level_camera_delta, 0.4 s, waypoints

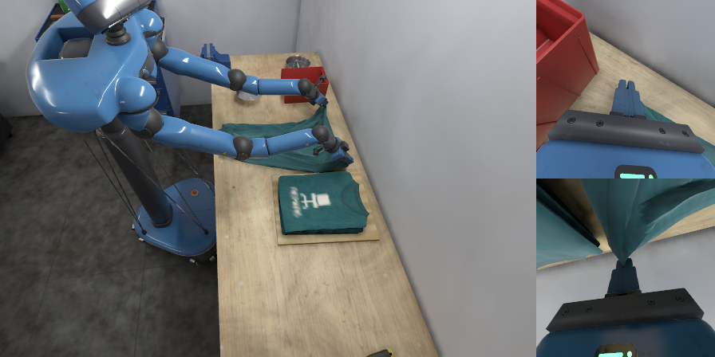R 389 1027 844, 71 71 0, 0 0 100, 2. L 329 1048 1257, 61 70 38, 52 1 -85, 2. Base. Camera 1991, 2 81 58, 100 -3 0

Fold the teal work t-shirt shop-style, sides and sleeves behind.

R500494492500500500501 L500500501500500500498 B500500500
